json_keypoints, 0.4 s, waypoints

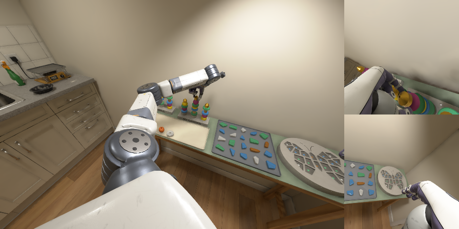R 477 31 424, 0 0 -100, 100 0 0, 96, tips 15 -12 123, 21 106 124, 4 106 125, -13 107 122, -28 104 102. L 541 594 202, 0 0 -100, -2 -100 0, 19, tips 15 -23 124, 15 -71 125, 7 -44 74, -10 -40 65, -22 -40 58. Base. Head 63 40. Camera 89 76 608, 35 68 -64, 89 -46 0
{"right": {"points": [477.2, 30.7, 543.6, 419.1, 30.8, 423.7, 535.1, 30.7, 423.6], "thumb": [14.9, -12.0, 123.1], "index": [21.1, 105.6, 124.2], "middle": [3.9, 106.3, 125.3], "ring": [-12.5, 106.7, 121.6], "little": [-28.1, 104.4, 102.2]}, "left": {"points": [541.4, 594.2, 322.1, 541.0, 574.3, 202.1, 541.8, 613.4, 202.0], "thumb": [14.9, -23.0, 124.2], "index": [15.2, -70.5, 125.3], "middle": [6.7, -43.8, 74.1], "ring": [-9.8, -40.1, 65.5], "little": [-22.0, -40.4, 57.8]}, "base": [0.0, 0.0, 0.000], "head": [1.094, 0.694]}

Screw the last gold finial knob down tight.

{"right": {"points": [477.3, 30.8, 543.5, 419.2, 30.8, 423.5, 535.2, 30.7, 423.4]}, "left": {"points": [541.8, 592.1, 321.7, 541.4, 574.4, 201.8, 542.1, 609.0, 201.7], "thumb": [14.9, -28.0, 124.2], "index": [14.7, -67.0, 125.0], "middle": [6.7, -43.8, 74.2], "ring": [-9.9, -40.1, 65.6], "little": [-21.0, -39.4, 58.9]}, "base": [-0.1, -0.2, 0.000], "head": [1.092, 0.693]}
